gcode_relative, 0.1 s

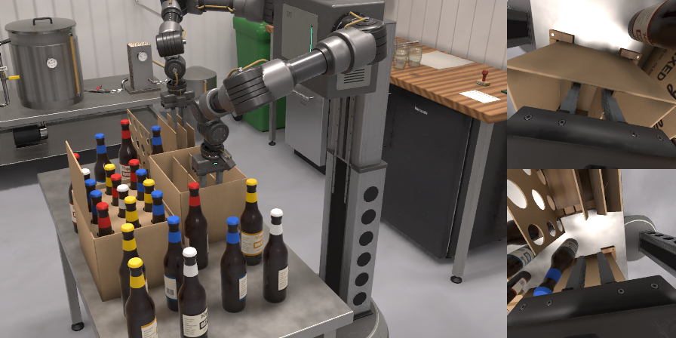R 428 -307 248, -2 0 -100, -100 -4 2, 22. L 453 58 172, 1 -14 -99, 100 5 0, 39. Base. Camera 980 1502 988, -38 -81 -44, -91 42 0

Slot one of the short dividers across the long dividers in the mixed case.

T1 G91 G1 X0.1 Y-24.4 Z0.0 A0.1 B-0.2 C0.0 S22.4
